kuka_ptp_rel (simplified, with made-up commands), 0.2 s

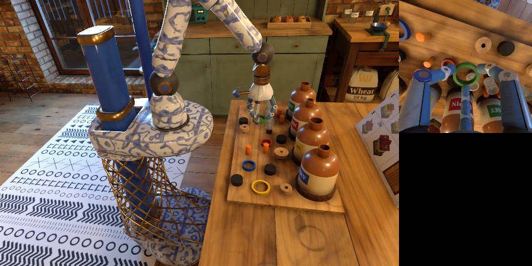R joints -19 13 -16 126 6 40 -78, 429 28 107, 1 1 -100, 24 97 1, 47, tips 0 -29 146, 28 16 146, -28 16 146. Torso joints 523. Base. Camera 399 -843 657, -19 79 -58, 98 19 -8

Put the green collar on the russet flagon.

PTP_REL {A1 -2.54, A2 1.70, A3 1.14, A4 -7.63, A5 -0.53, A6 4.90, A7 4.65}
GRIP(31.7)
